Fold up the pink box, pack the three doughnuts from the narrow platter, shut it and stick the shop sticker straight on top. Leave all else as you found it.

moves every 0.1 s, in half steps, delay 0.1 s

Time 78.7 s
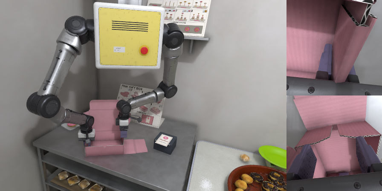C519 R477654499500600500516500401070e546588538 L422675490500600500401500484012e398579430

L499518502
L497518501
L497518501499500502494
hold
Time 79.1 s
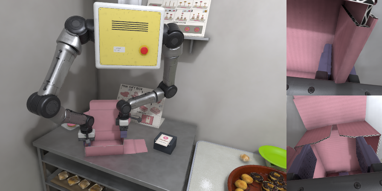C519 R477654499500600500516500401070e546588538 L422675490500600500401500484013e398579430

L500514500
L500512500
L500510500
hold
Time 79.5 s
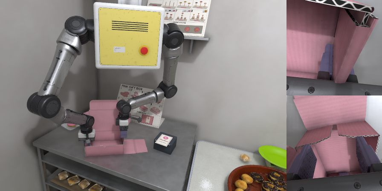C519 R477654499500600500516500401070e546588538 L422675490500600500401500484010e398579430

hold
R515498502500526500500 L487510499
R528498501500552500500 L476510497
R538500500500566500500 L465508495
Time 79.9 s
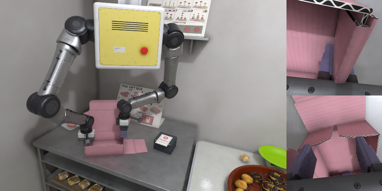C519 R479654499500600500505500400070e548588537 L421675490500600500401500484010e398579430

R532500501500566500500 L466508494
R532498501500564500500e551504463 L475508494
R532498501500564500500e548500464
R534498502500564500500e548500459
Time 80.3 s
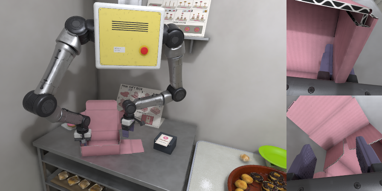C519 R486654499500600500460500408070e559589529 L416675489500600500401500484010e394578430

R534500502500564500500e548498456
R534502502500564500500e545498457
R534508502502564501500e543494456
R535530505501564503500
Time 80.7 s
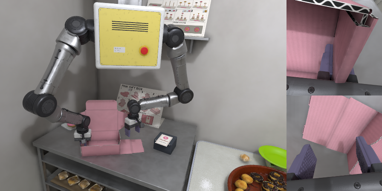C519 R493654500500600499423499436070e569589520 L416675489500600500401500484010e394578430

R535554507499564506500
R535582512496560510500
R529594513495552511500
R520566510498532508500e505500484
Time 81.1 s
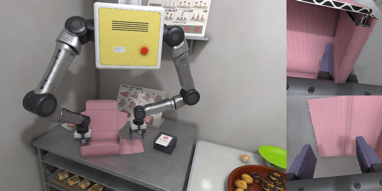C519 R500666502495600499403495475070e577588511 L416675489500600500401500484010e394578430

R507526504
hold
hold
hold
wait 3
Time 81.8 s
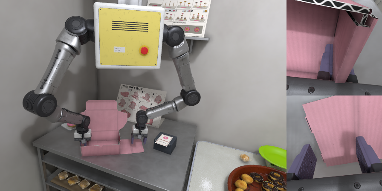C519 R502672503492600499402492484070e577588509 L416675489500600500401500484010e394578430

hold
R500524500
R501544498
R497536498
R488512497
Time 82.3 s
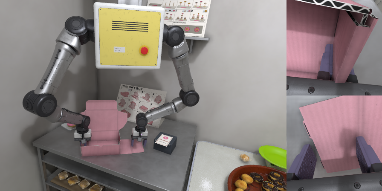C519 R502678503493600499402493484071e574589508 L416675489500600500401500484010e394578430

R483504497
R479500496
R482486496
R489466498 L498508496500500500500
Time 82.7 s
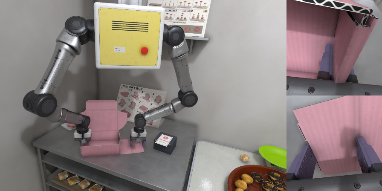C519 R500678502494600499402494484072e573590508 L416675489500600500401500484010e394578430

R488446500
R480436497e514494508
R470430496e502498508
R459428494e490504505
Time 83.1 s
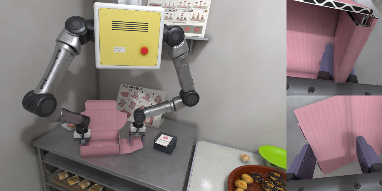C519 R497667502493600499402493484071e575589508 L416675489500600500401500484010e394578430

R447430491e477510500
R440438491e463514499
R438448490e454516498
R453462492500500500488
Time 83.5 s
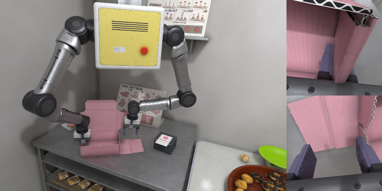C519 R487654501492600499402492484070e571590509 L416675489500600500401500484010e394578430

R520484503500500496500
R592504514501500491475
R631516519502500489500e598458513
R621518517501500491465e588456514
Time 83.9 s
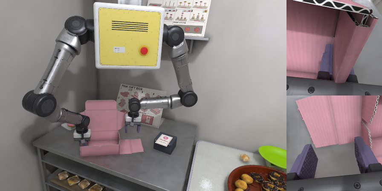C519 R498652502497600499401497484057e578587509 L416675489500600500401500484010e394578430

R592520514501500494500e566464510
R568528508499500497472e545474504
R545554504e519490500
R531574503e499500497
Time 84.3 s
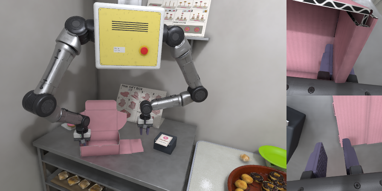C519 R511656505500600499401499484026e588582511 L416675489500600500401500484010e394578430

R516556500
R507522500
hold
R502500501
